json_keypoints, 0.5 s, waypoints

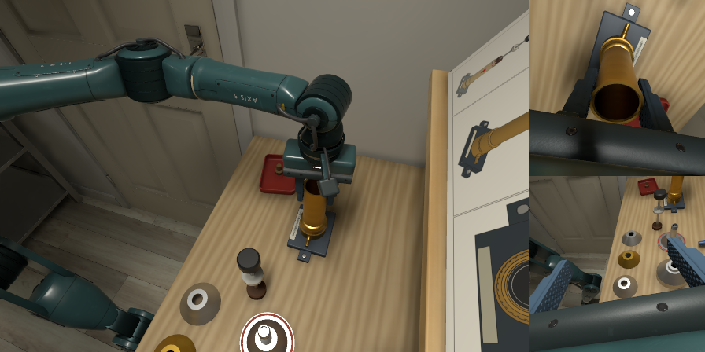R 444 -90 281, -22 88 -41, 97 26 3, 110. L 569 426 132, 0 -1 -100, -99 -13 0, 45. Base. Camera 625 95 591, -28 58 -77, 94 35 -7
{"right": {"points": [470.4, -195.7, 330.1, 381.1, -106.3, 278.6, 506.7, -72.9, 283.0]}, "left": {"points": [568.8, 427.5, 251.7, 536.9, 422.2, 131.7, 601.3, 430.8, 131.8]}, "base": [0.0, 0.0, 0.000]}

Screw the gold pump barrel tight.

{"right": {"points": [469.6, -196.1, 330.4, 380.4, -106.6, 278.9, 505.9, -73.2, 283.4]}, "left": {"points": [567.6, 426.0, 252.8, 545.9, 442.1, 132.8, 589.3, 409.0, 132.9]}, "base": [-0.1, 0.1, 0.000]}
